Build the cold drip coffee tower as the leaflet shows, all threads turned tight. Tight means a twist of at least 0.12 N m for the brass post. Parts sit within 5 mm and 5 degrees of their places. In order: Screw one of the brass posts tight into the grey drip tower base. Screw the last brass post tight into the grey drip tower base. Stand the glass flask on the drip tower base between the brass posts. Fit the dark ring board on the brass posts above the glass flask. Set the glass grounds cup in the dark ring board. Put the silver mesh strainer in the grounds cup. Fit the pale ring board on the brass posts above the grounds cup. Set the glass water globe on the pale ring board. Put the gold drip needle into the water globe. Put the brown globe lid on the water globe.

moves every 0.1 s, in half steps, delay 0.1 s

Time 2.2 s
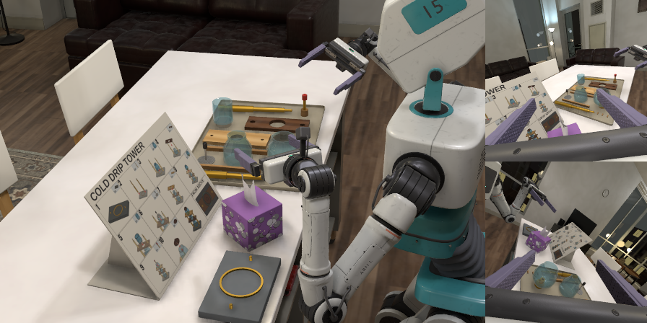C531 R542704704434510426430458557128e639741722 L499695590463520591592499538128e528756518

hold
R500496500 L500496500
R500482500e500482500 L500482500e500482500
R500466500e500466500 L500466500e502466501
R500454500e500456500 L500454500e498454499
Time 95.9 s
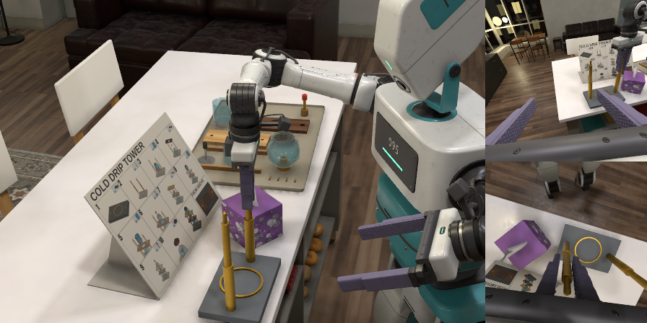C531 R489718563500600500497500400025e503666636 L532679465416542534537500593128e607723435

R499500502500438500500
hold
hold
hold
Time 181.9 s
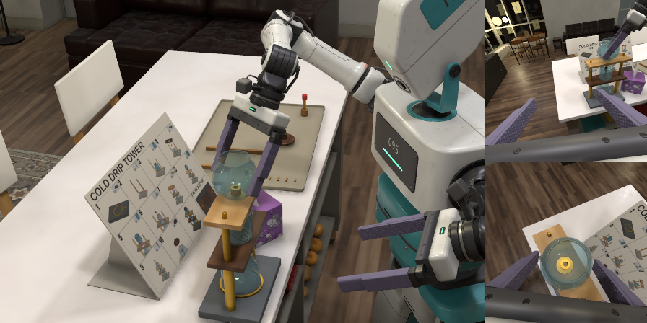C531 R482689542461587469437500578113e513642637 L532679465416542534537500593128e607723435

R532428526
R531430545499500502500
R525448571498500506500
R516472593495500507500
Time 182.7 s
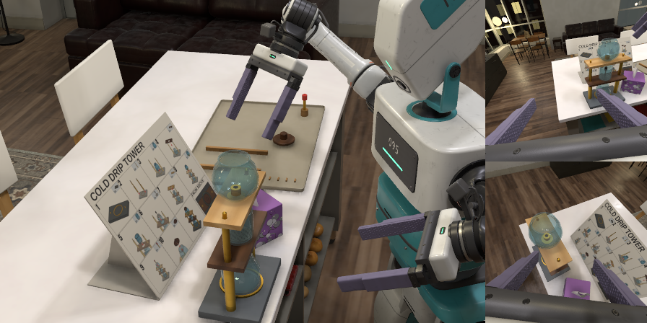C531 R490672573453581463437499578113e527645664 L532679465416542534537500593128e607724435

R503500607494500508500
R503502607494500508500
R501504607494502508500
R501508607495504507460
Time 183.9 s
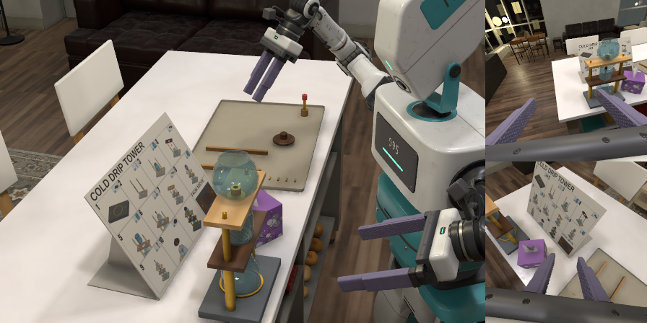C531 R493688643448582475463505593039e566686694 L532679465416542534537500593128e607723435

R518544603502534484500e539528501
R520544603502534484500e549514501
R522542604503536486500e558502500
R526540604503536488500e565492499
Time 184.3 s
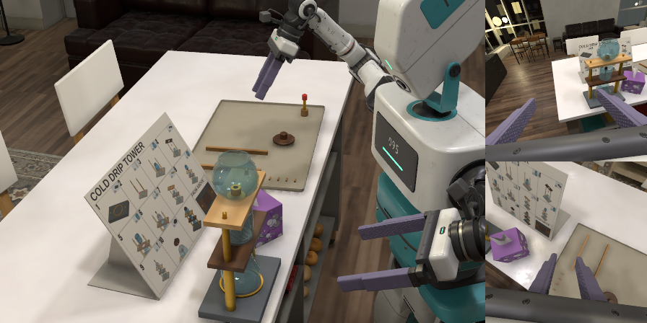C531 R497698666453588489489507599039e576692694 L532679465416542534537500593128e607723435

R529536603501536487500e564480498
R532534602499536487500e558470496
R532534602501536487500e559468494
R534534601500536489500e549474492
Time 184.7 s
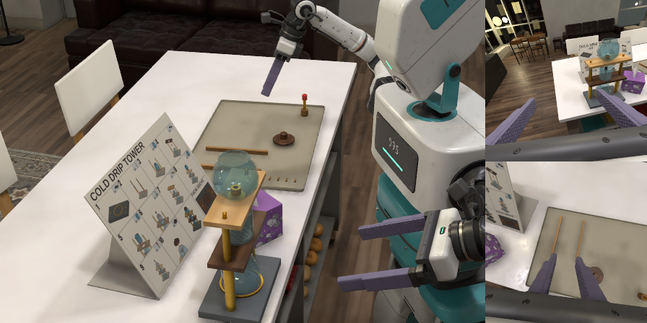C531 R504706689461592500517507598039e589688694 L532679465416542534537500593128e607723435

R539532600499536491500e531490493
R541530601499534491500e519496495
R543530600499534491500e517494496
R546530599499534491500e510492498
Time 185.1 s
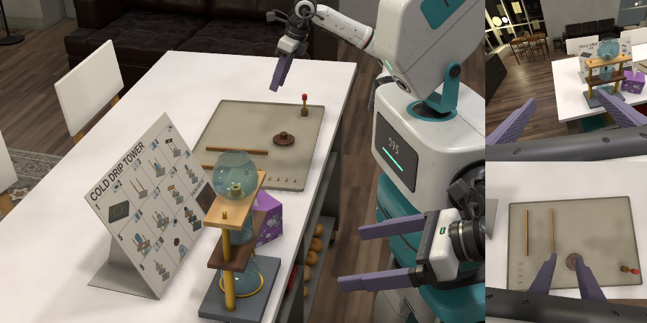C531 R512713712469595508543506590039e597685693 L532679465416542534537500593128e607724435

R546528597499534491500e503498499
R549526596499534491500
R552528595498534490500
R555526592497534492500
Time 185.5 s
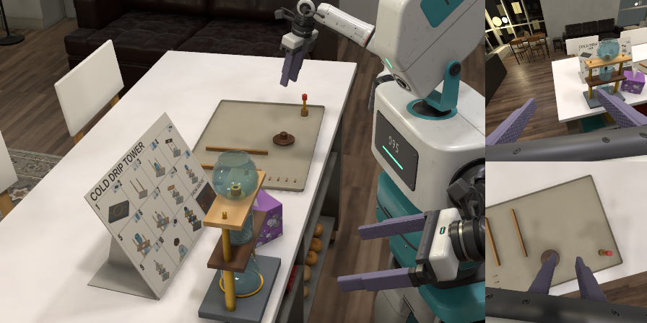C531 R523720733479597513565504576039e599683692 L532679465416542534537500593128e607724436

R554524589499532493500
R553524587500530494500e482496506
R545528579499528493500
R532532559500520496500
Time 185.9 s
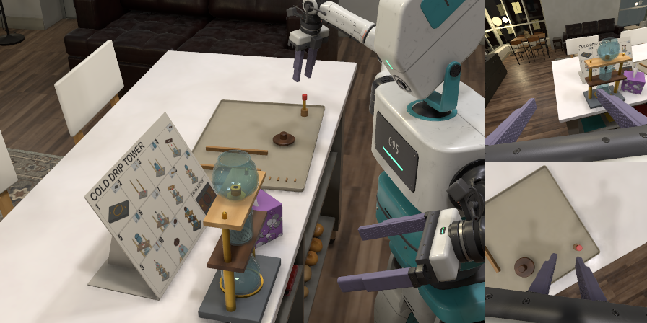C531 R535725753488598515582502557039e596681693 L532679465416542534537500593128e607724436

R515538532501510498500
R504532512
R498514504502502501500
hold
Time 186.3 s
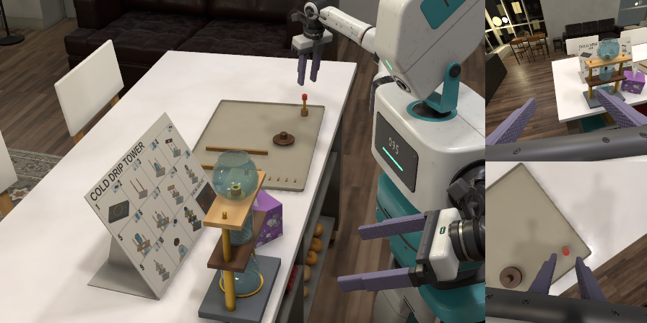C531 R539732759491598515586500551039e593682694 L532679465416542534537500593128e607723435

R498500499500500500500
R498500499
hold
hold
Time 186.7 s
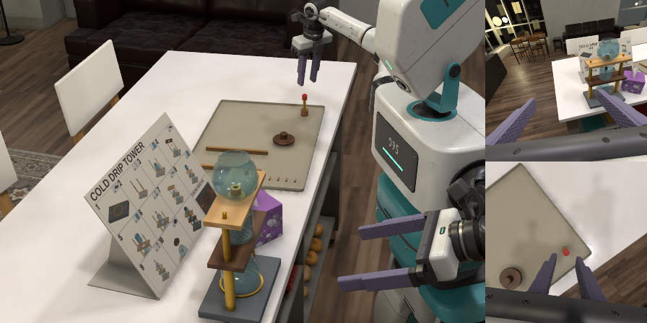C531 R538732760490598515586500551039e593682694 L532679465416542534537500593128e607723435

R497522503
R494546508
R494556510
R495554511e488518504
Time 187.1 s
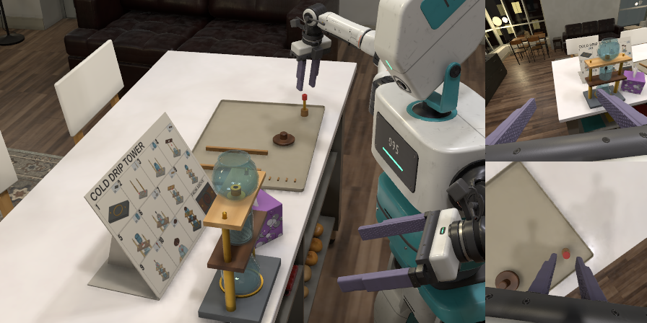C531 R538739761491598515586500551039e592683694 L532679465416542534537500593128e607723435

R497546507e493516501
R498536506e496514500
R499518502e497508501
hold
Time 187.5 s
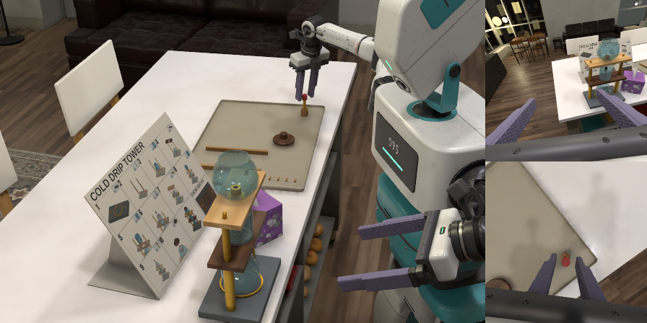C531 R537748762490598515586501551039e591686694 L532679465416542534537500593128e607723435

R500500500
R500500500500500500460
hold
hold
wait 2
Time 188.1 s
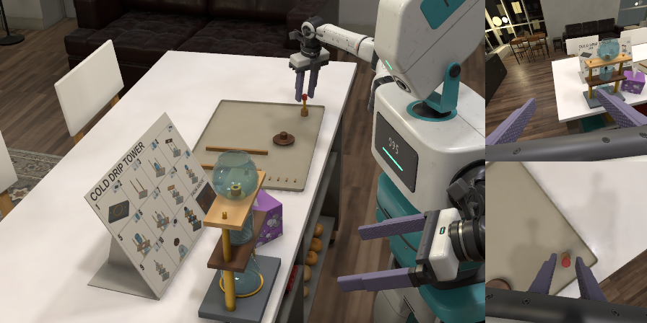C531 R537748762491598515586500551032e591686694 L532679465416542534537500593128e607723435

hold
R500496500
R500476500
R500454500
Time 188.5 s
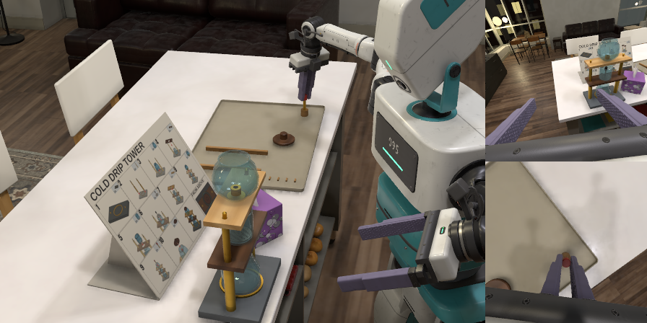C531 R537748762491598515586501551016e591686694 L532679465416542534537500593128e607723435

R500448500
R500456500
R500476500
R500492500
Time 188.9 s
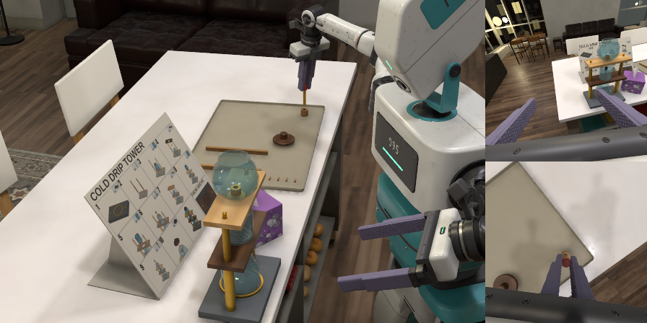C531 R537738762491598515586501551016e590683694 L532679465416542534537500593128e607723435

hold
hold
R482502486500492500500
R460502471500482500500
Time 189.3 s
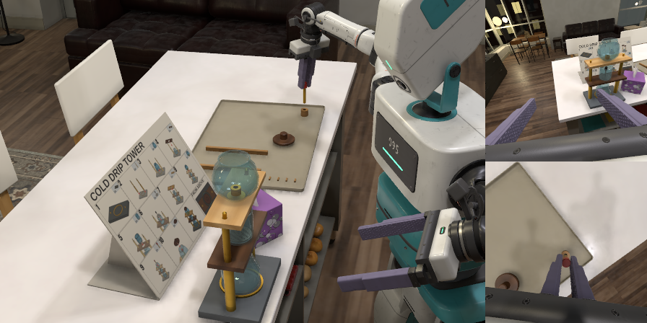C531 R536737762490598515586500552016e590682694 L532679465416542534537500593128e607723435

R438502455501474503500e496510500
R425504445501470503500e488512502
R419502439501466503500
R416498431500464504500
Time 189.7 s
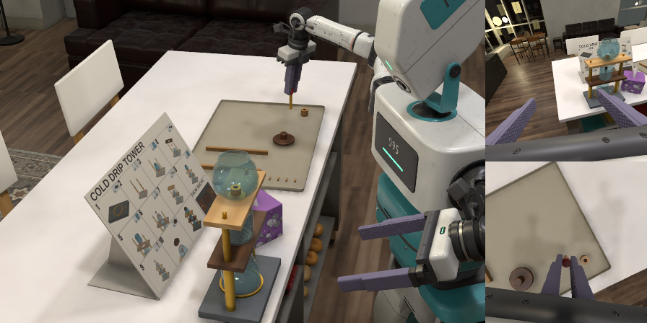C531 R522738751487598514573500568016e588684694 L532679465416542534537500593128e607723435

R418494425500462504500
R423492425498462504500e478502502
R424486421498464504500e473502502
R428482418500464504500e473500502
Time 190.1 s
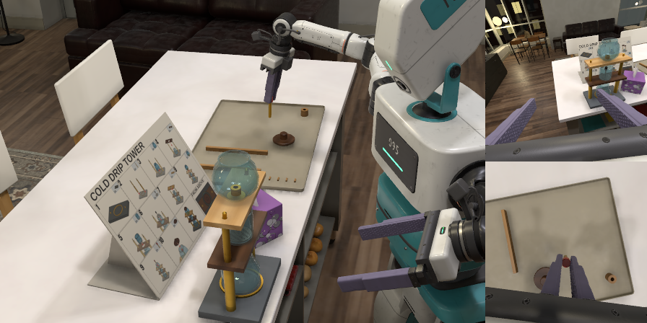C531 R504736735480598509551502586016e584684695 L532679465416542534537500593128e607723435

R434476414500464504500e476500501
R439474412498464504500e467498501
R442470411498464504500e465496501
R446468411498464504500e466496499
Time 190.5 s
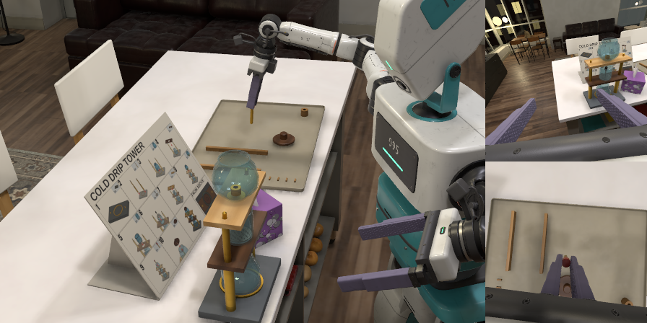C531 R490731716476597504525503597016e578683695 L532679465416542534537500593128e607723435

R451464408498464504500
R454460407498466504500
R458458407498466504500
R463456407498466506500
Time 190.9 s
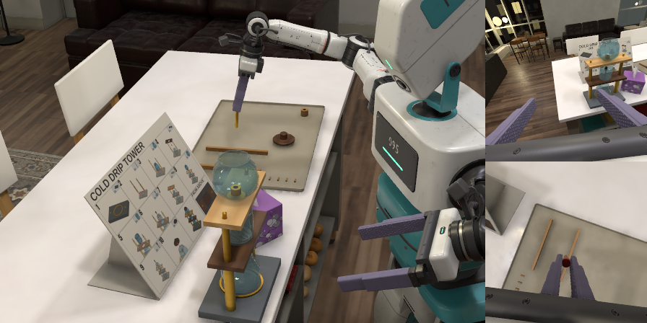C531 R479723695473596496498503600016e570682695 L532679465416542534537500593128e607724435

R467454406497466503500
R470452405497466503500
R474452405498468504500
R478450407498468504500
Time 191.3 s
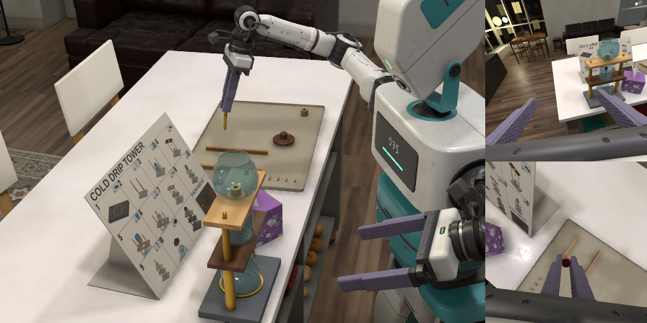C531 R472713674473595488472504596016e559680693 L532679465416542534537500593128e607723435

R481446405497468503500
R482446406497468503500
R487446406497468503500
R491444406497468503500
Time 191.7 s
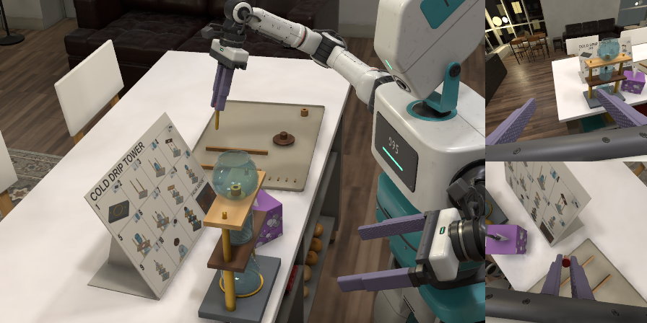C531 R468701653474595480449505586016e548676689 L532679465416542534537500593128e607723435

R495442407496468505500e451472471
R498444406496468505500e451466467
R500442407497468503500
R500444407497470503500
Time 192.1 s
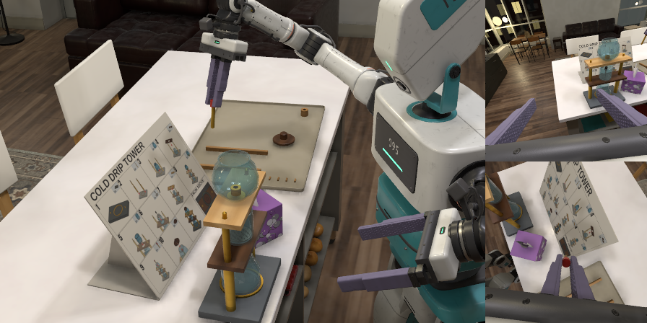C531 R467688632478593472430505571016e536671683 L532679465416542534537500593128e607723435

R502444406497470503500
R507446405497468503500
R509446404497468503500
R511446405497470503500e465464449
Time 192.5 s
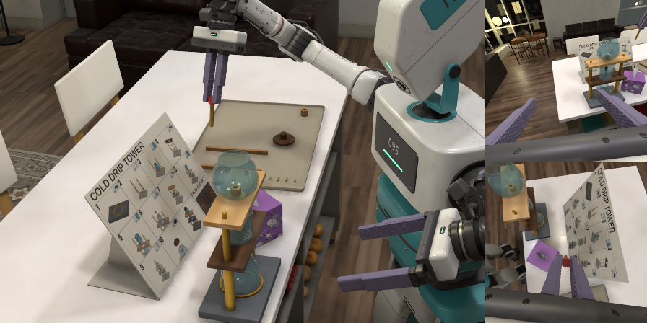C531 R468676611484592465415505552016e525663672 L532679465416542534537500593128e607723435

R514448404495470502500e474452448
R516452403495470502500e477454445
R516456403494470504500
R517458401494470504500
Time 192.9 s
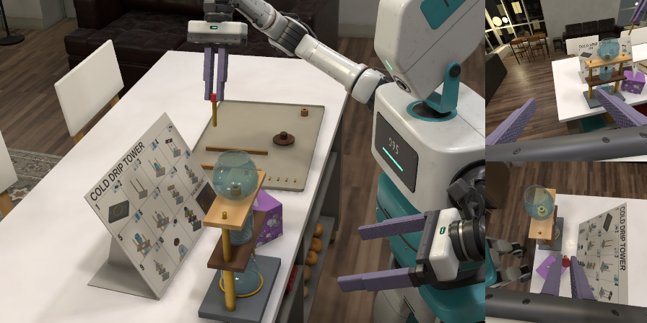C531 R472665590491591460405504530016e518654659 L532679465416542534537500593128e607724435

R522462399495470502500
R525466398495470502500
R525474398495470502500
R525482398495472502500
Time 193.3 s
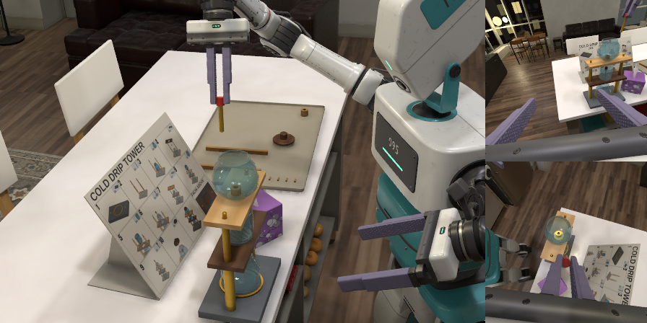C531 R477657568500589455400503507016e512647643 L532679465416542534537500593128e607723435

R524492404498476504500
R523504419503480503500
R515526443514488503500
R507548466524494504500e505484452
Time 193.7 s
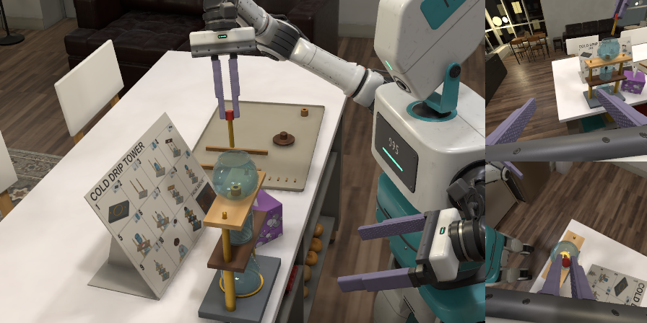C531 R482656548506590457401502490016e510644627 L532679465416542534537500593128e607723435

R505556478529498503500e510480461
R502550484526500504500e507486462
R500540489522500505500e507488466
R500530494516500502500e510486476
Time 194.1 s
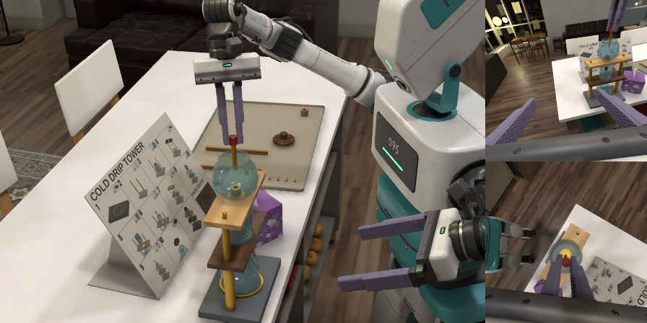C531 R483668543504597477401501488016e511640617 L532679465416542534537500593128e607723435

R502516496508500501500
hold
hold
hold
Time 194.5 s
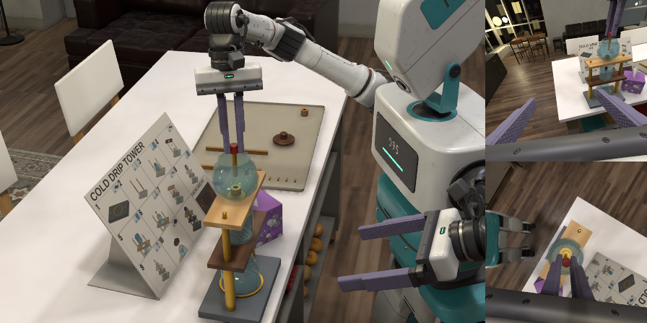C531 R483671542503598482401501488016e512639614 L532679465416542534537500593128e607723435

R499508497
R499518497
R498524499
R500524500
